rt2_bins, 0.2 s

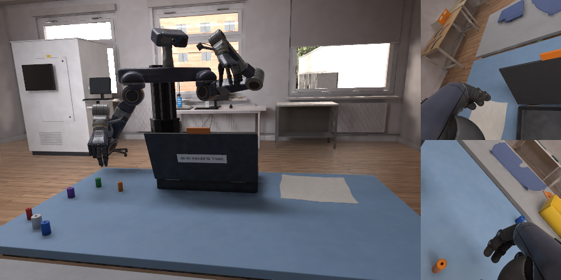R 359 -399 137, 1 1 -100, 97 -26 1, 33, tips 15 23 124, 23 72 125, 6 71 125, -10 40 65, -21 39 59. L 465 134 444, 0 0 -100, -100 0 0, 96, tips 15 12 123, 21 -106 124, 4 -106 125, -13 -107 122, -28 -104 102. Base. Camera 1601 -458 470, -89 40 -21, 41 91 -3

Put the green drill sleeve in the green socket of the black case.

0 116 112 119 128 128 107 177 128 128 128 128 129 128 128 128 128 128 128 129 128 129 128 129 128 128 128 128 128 0 128 128 128 128 128 128 128 128 128 128 128 128 128 128 128 128 128 128
